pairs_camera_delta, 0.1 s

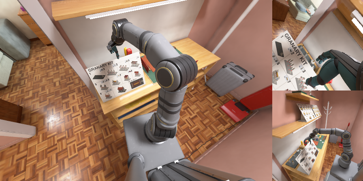R -139 -236 593, 1 52 86, -64 -66 40, 59, tips 13 3 104, 18 75 105, 4 75 105. Base. Head -15 58. Camera 714, 0 -53 -85

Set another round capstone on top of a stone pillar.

position x=+0 y=+0 z=+0 grip=+1 thumb thumb_x=+0 thumb_y=+0 thumb_z=+0 index index_x=+0 index_y=+0 index_z=+0 middle middle_x=+0 middle_y=+0 middle_z=+0 | base forward=+24 left=-53 turn_left=+3.7
